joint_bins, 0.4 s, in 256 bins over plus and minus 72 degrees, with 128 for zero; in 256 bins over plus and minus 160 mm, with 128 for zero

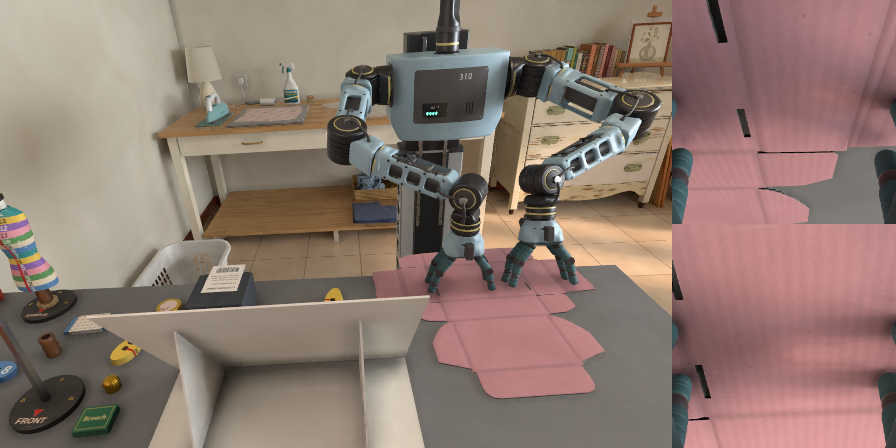R joints 74 17 -95 76 77 -77 -29, 504 -49 775, 1 0 -100, 1 100 0, 112, tips 18 -66 131, 19 67 130, -19 67 131, -19 -67 131. L joints 74 38 -99 101 54 -67 -18, 511 126 781, 34 0 -94, 1 100 0, 112, tips 18 67 131, 19 -67 130, -19 -65 131, -19 65 131. Torso joints 657. Base. Camera 1236 -294 1332, -88 -3 -47, 0 100 -6

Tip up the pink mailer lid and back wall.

132 132 128 142 124 126 137 253 128 128 128 128 128 128 128 128 128 128 129 129 132 154 140 139 147 143 113 181 129 116 128 128 138 128 128 140 128 128 116 128 128 128 128 128
